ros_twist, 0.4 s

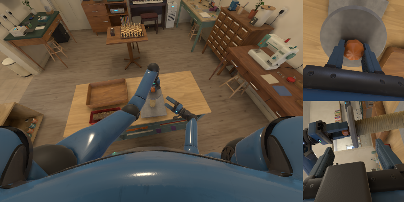R 506 -143 256, 67 74 0, 0 0 -100, 94. L 607 -32 284, 0 0 -100, -19 98 0, 39. Base. Camera 98 -3 961, 51 -2 -86, -3 -100 0

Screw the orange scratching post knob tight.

right_twist: {linear: {x: 0.000, y: 0.000, z: 0.000}, angular: {x: 0.00, y: 0.00, z: 0.00}}
right_gripper: {position: 0.094}
left_twist: {linear: {x: 0.000, y: -0.001, z: 0.000}, angular: {x: 0.00, y: 0.00, z: -2.02}}
left_gripper: {position: 0.000}
cmd_vel: {linear: {x: 0.000, y: 0.000}, angular: {z: 0.000}}
